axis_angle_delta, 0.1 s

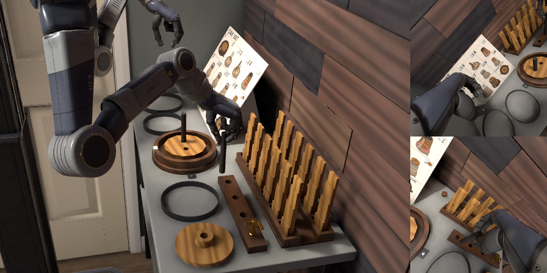R 420 -121 163, 3 0 -100, 100 0 3, 7, tips 15 37 124, 24 59 125, 6 59 125, -10 41 57, -21 40 53. L 351 337 266, 0 0 -100, -95 31 0, 24, tips 15 -27 125, 24 -67 126, 6 -66 125, -10 -40 66, -21 -39 60. Base. Camera 149 -1027 703, 21 84 -50, 97 -23 3

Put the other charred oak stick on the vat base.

right position: -2.0 4.7 -0.1; rotation: -0.06 -1.00 0.01 1.8; gripper: 0.0; thumb: 0.1 1.3 -0.4; index: -0.1 -0.7 -0.3; middle: 0.0 -0.6 -0.3; ring: 0.0 0.0 -0.1; little: 0.0 0.0 0.0
left position: 0.0 0.0 0.0; gripper: 2.4; thumb: 0.0 0.0 0.0; index: 0.0 0.0 -0.1; middle: 0.0 0.0 0.0; ring: -0.1 0.0 0.0; little: 0.0 0.0 0.0
base: 0.0 0.0 0.0
